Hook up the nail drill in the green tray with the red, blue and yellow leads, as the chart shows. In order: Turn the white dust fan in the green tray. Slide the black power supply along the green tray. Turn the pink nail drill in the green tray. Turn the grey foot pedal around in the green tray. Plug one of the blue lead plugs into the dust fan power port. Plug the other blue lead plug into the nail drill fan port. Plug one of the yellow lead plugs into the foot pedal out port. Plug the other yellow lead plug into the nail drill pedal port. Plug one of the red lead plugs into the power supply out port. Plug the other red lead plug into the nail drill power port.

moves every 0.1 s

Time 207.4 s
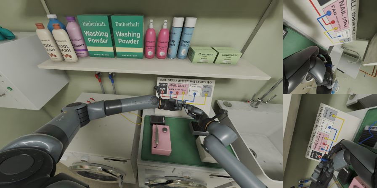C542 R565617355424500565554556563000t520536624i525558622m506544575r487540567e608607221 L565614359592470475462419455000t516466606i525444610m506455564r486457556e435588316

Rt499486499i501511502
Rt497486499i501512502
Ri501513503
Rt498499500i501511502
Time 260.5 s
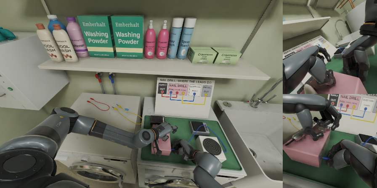C542 R549670314453588504519505598000t520541624i525564623m506544575r487541567e608606210 L545653330547587516434547442016t517477605i526432609m506456575r487460566e423590311

R493500499
hold
hold
R493500501
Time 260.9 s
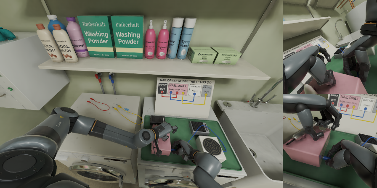C542 R549670313454588504519505598000t520541624i525564623m506544575r487541567e607606209 L545653330547587516434547442016t517477605i526432609m506456575r487460566e423590311

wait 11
Lt500507500
hold
hold
hold
hold
hold
hold
Lt501507500
hold
hold
hold
hold
hold
hold
hold
Lt502507500
R493499501
hold
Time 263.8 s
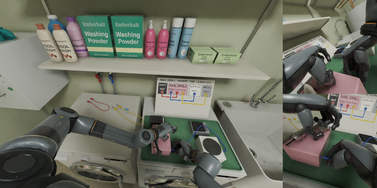C542 R549670314454588504519505598000t520541624i525564623m506544575r487541567e607606210 L545653330547587517434547442016t517477605i526432609m506456575r487460566e423590311

R493498501
R493498500500501501500
R493498500500503501500
R493499501500498501500
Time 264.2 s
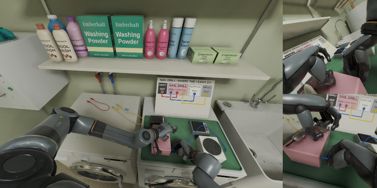C542 R549669313454588505522505597000t520541624i525564623m506544575r487541567e606607209 L545653330547587516434547442016t517477605i526432609m506456575r487460566e423590311

R493499503500493502500
R493499502500497501500
R493500500500504501500
R493500499500503501500
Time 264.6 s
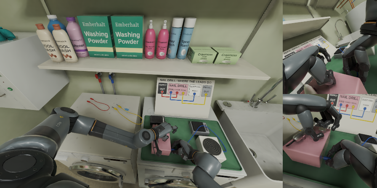C542 R549669313453588505521506598000t520541624i525564623m506544575r487541567e607607209 L545653330547587516434547442017t517477605i526432609m506456575r487460566e423590311

R494500501500498501500
hold
R495500502500498501500
hold
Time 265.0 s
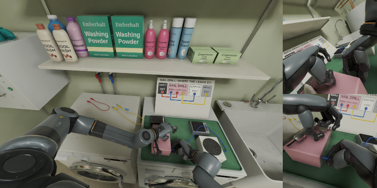C542 R549669314453588504519506598000t520542624i525564623m506544575r487541567e607606210 L545653330547587517434547442016t517477605i526432609m506456575r487460566e423590311

hold
hold
hold
Lt501507500
hold
hold
hold
hold
hold
hold
Lt500507500
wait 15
R494499500 Lt501507500
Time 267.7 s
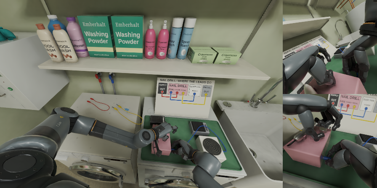C542 R549669314453588504519506598000t520542624i525564623m506544575r487541567e607606210 L545653330547587517434547442016t517477605i526432609m506456575r487460566e423590311

hold
R493500501
R494500501
R497500501
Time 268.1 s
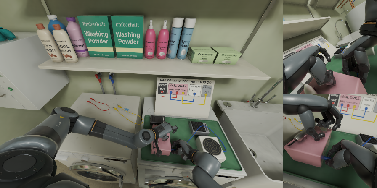C542 R548669313453588504519506598000t520542624i525564623m506544575r487541567e607607210 L545653330547587516434547442016t517477605i526432609m506456575r487460566e423590311

R501500501
R503500501
R504500501e506495501
hold
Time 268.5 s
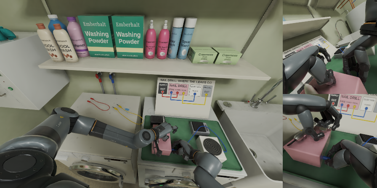C542 R549669313452588504518506598000t522541624i525564623m506544575r487541567e609605210 L545653330548586517434547442016t518476605i526432609m506456575r487460566e424590311

hold
R503500500
hold
R503500501
